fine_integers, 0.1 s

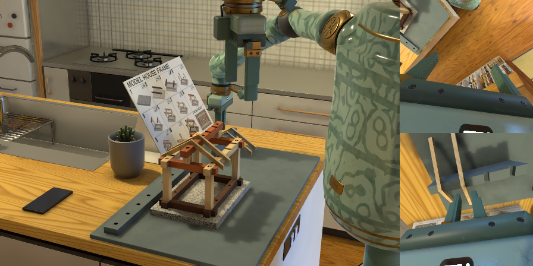R 216 -720 97, 0 -1 -100, 58 81 0, 21. L 399 116 482, 0 0 -100, 0 100 0, 110. Base. Camera 662 1005 732, -20 -92 -34, -98 21 1
21648,-72043,9740,9541,29871,-91,2125,39899,11617,48223,10,-31405,-11,11000,0,0,0

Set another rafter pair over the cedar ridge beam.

21675,-72066,7493,9542,29874,-89,2125,39876,11627,48228,10,-31408,-9,11000,6,5,1
